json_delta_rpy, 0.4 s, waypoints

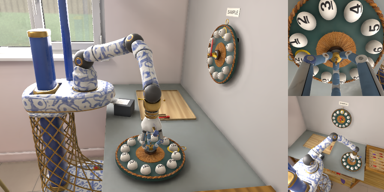R 395 -443 73, 1 -4 -100, -89 45 -2, 21, tips 0 -18 146, 17 9 145, -15 9 146. Base. Camera 258 -1267 660, 11 92 -38, 99 -11 3

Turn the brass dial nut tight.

{"arm": {"position": {"x": 0.1, "y": -0.1, "z": -0.1}, "rotation": {"roll": 0.0, "pitch": 0.0, "yaw": -10.2}, "grip": 0.04, "thumb": {"thumb_x": 0.0, "thumb_y": 8.0, "thumb_z": -4.0}, "index": {"index_x": -10.5, "index_y": -4.6, "index_z": -4.5}, "middle": {"middle_x": 9.5, "middle_y": -8.5, "middle_z": -5.5}}, "base": {"forward": 0.0, "left": 0.1, "turn_left": 0.0}}
